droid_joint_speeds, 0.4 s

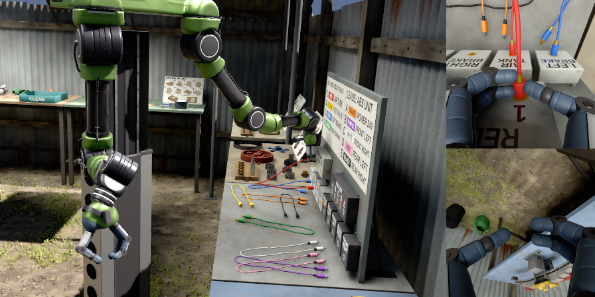R joints 26 -16 124 -34 -82 -104, 370 -418 194, 26 -4 -97, 17 99 0, 24, tips 0 -21 130, 12 20 130, -12 20 130. L joints 75 36 57 -27 -60 -123, 224 875 184, 12 8 -99, -53 85 1, 7, tips 0 11 127, 12 -12 130, -12 -13 131. Torso joints 821. Base. Camera 1263 -1083 766, -61 76 -24, 77 64 5

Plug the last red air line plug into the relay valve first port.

[-0.01, 0.00, 0.00, 0.00, 0.00, 0.00, 0.81, 0.000, 0.000, 0.000, 0.000, 0.000, 0.000, 0.000, 0.000, 0.000, 0.00, 0.01, -0.02, 0.00, 0.01, 0.00, 0.79, 0.000, 0.040, 0.016, 0.000, -0.032, 0.009, 0.000, -0.031, 0.010, 0.000, 0.000, 0.000, 0.000]
